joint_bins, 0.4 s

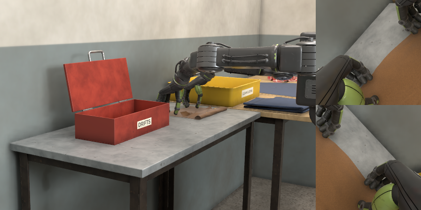R joints 69 32 -65 71 -124 62 -158, 651 -180 15, -1 0 -100, 97 26 -1, 32, tips 15 23 125, 21 70 125, 4 70 125, -12 71 122, -28 73 109. L joints 88 8 -102 59 66 -50 49, 655 -7 15, 1 0 -100, -97 26 -1, 33, tips 15 -23 124, 21 -70 126, 4 -70 125, -12 -70 122, -27 -73 109. Torso joints 323. Base. Camera -322 1653 383, 52 -83 -18, -85 -53 1

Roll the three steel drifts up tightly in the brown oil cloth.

127 127 127 125 128 126 127 86 128 128 128 128 128 128 128 128 128 128 128 128 128 128 128 126 126 128 124 129 129 125 86 128 128 128 128 129 128 128 128 128 128 128 128 128 128 128 128 128 128 128
